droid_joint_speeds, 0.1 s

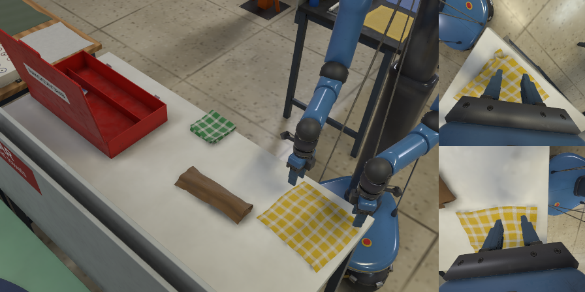R joints -19 13 84 -1 -95 -72, 501 -77 85, 4 0 -100, -100 0 -4, 39. L joints -7 9 89 0 -96 -51, 501 164 86, 4 0 -100, 84 53 3, 41. Torso joints 828. Base. Camera 1457 400 1305, -52 -46 -72, -68 74 3

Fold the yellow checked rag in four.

[0.04, 0.17, -0.26, 0.04, 0.03, -0.04, 0.56, 0.00, 0.11, -0.17, -0.01, 0.04, -0.63, 0.57, 0.000, 0.000, 0.000, 0.00]
